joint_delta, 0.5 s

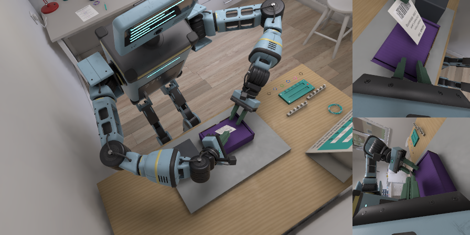R joints 109 24 -83 73 -33 65 -22, 537 30 152, -34 87 -35, 60 -9 -80, 0. L joints 131 55 -112 117 -70 38 -35, 479 133 86, 12 -65 -75, -99 -13 -4, 28. Torso joints 362. Base. Camera 870 -275 975, -53 20 -82, 56 81 -17

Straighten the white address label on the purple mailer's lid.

R474498486529450443464500 L513491505503501512521487 B500500500
